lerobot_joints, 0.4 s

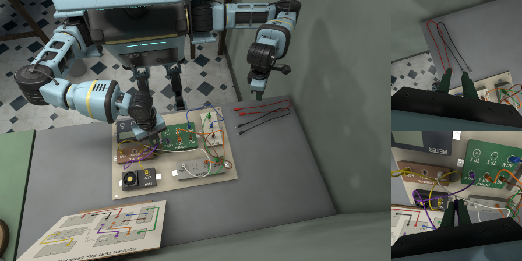R joints 134 15 -103 96 -88 76 -121, 528 -15 162, 24 3 -97, -35 93 -6, 11. L joints 145 80 -102 124 87 -104 -78, 410 432 216, 12 24 -96, 87 -49 -1, 25. Torso joints 392. Base. Camera 838 93 932, -40 7 -91, 16 99 0
{"right_j1.pos": 134.3, "right_j2.pos": 15.1, "right_j3.pos": -103.0, "right_j4.pos": 95.6, "right_j5.pos": -88.4, "right_j6.pos": 76.1, "right_j7.pos": -120.9, "right_grip.pos": 10, "left_j1.pos": 145.3, "left_j2.pos": 79.6, "left_j3.pos": -101.7, "left_j4.pos": 123.6, "left_j5.pos": 87.2, "left_j6.pos": -103.9, "left_j7.pos": -78.2, "left_grip.pos": 23, "t1.pos": 391.5, "forward.pos": 0.0, "left.pos": 0.0, "turn_left.pos": 0.0}

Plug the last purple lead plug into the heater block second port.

{"right_j1.pos": 132.2, "right_j2.pos": 3.5, "right_j3.pos": -103.9, "right_j4.pos": 85.7, "right_j5.pos": -102.7, "right_j6.pos": 68.1, "right_j7.pos": -110.0, "right_grip.pos": 0, "left_j1.pos": 145.3, "left_j2.pos": 79.6, "left_j3.pos": -101.7, "left_j4.pos": 123.6, "left_j5.pos": 87.2, "left_j6.pos": -103.9, "left_j7.pos": -78.3, "left_grip.pos": 23, "t1.pos": 391.5, "forward.pos": 0.0, "left.pos": 0.0, "turn_left.pos": 0.0}
